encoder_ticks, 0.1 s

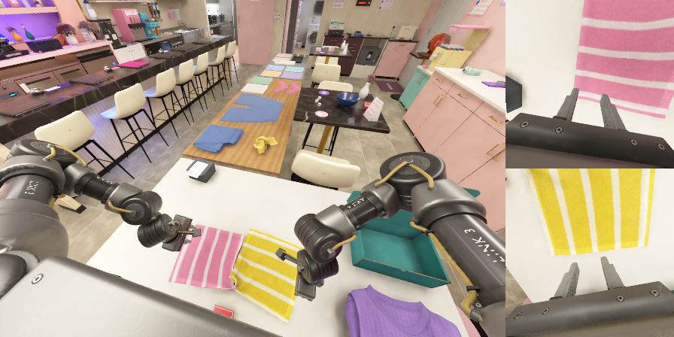R joints 83 2 -125 127 -64 -26 -55, 293 -95 97, 0 0 -100, 100 -6 0, 41. L joints 79 60 -132 135 -34 -56 49, 343 335 97, 37 -2 -93, -93 2 -37, 41. Torso joints 835. Base. Head 15 45. Camera 130 21 753, 68 18 -71, 26 -97 0
2997,2068,623,3494,1316,1754,1420,41,2942,2726,551,3586,1666,1406,2602,41,835,0,0,2048,2220,2560

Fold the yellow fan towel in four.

3010,2110,631,3455,1334,1785,1348,42,2979,2581,615,3530,1442,1540,2851,41,836,0,0,2048,2220,2560
